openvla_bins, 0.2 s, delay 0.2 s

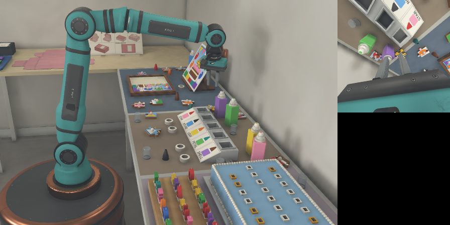R 200 -135 1583, 3 84 53, -92 -18 34, 27. Base. Camera 710, 2 -91 -41

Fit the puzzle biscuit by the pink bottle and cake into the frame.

147 141 99 136 121 123 63 128 128 128
